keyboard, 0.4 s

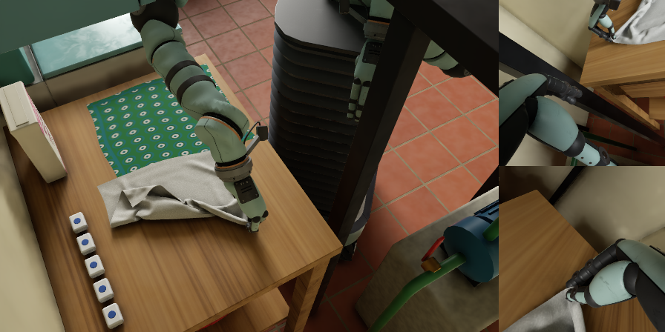R 9 758 391, 0 100 -1, 43 0 -90, 0, tips 11 32 105, 19 41 105, 3 41 107. L 207 638 594, 0 100 0, 28 0 96, 81, tips 13 10 103, 18 -89 104, 3 -89 105. Camera 783, 0 83 56, 100 0 0

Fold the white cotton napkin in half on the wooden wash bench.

R> d29 f5 w4 l1
